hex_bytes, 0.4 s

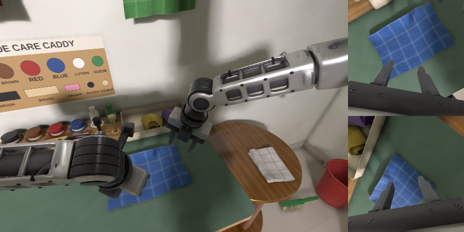R 21 389 371, -21 96 19, 90 27 -35, 54. L -109 388 245, 1 91 42, 92 16 -37, 54. Base. Head -10 37. Camera 1264, 0 60 80, 100 0 0

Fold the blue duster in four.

9057148A377C7535BD82693D9658A082A65658A827800800800800800
